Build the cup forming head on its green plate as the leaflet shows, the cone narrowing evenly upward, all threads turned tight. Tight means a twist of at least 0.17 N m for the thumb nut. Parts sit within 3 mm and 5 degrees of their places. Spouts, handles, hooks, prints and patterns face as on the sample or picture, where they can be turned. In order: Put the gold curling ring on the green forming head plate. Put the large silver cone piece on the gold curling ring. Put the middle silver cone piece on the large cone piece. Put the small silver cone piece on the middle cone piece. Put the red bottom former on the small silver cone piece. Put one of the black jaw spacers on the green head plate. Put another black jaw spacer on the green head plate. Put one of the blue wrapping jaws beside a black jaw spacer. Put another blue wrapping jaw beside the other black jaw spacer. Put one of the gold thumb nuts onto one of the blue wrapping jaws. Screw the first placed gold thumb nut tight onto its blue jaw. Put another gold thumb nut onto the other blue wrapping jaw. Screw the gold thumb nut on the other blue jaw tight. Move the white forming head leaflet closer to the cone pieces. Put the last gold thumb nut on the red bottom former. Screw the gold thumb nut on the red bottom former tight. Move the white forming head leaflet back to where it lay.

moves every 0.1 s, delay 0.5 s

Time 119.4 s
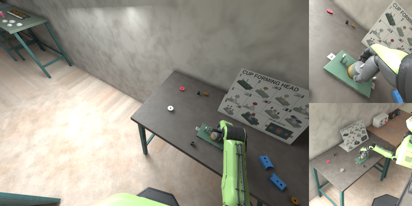C552 R588676333500600500549500587055t515511624i524582625m506582626r490540565e561636240

R500484500500501500500
R500486500
R500491500
hold
hold
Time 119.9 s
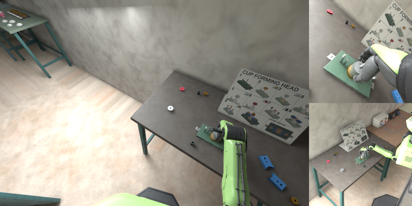C552 R588673333500600500549500587055t515511624i524582625m506582626r490540566e561636240

hold
B500500505
B500500519
R499500501 B500500538
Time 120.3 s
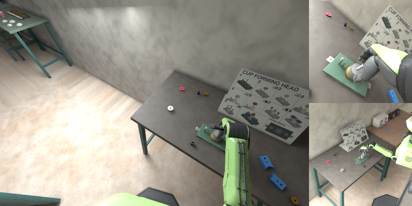C552 R588669333500600499550500587055t515511624i524582625m506582626r490540566e562636241

B500500553
R498500502 B500500557
B500500551
B500500535
R501499498 B500500516
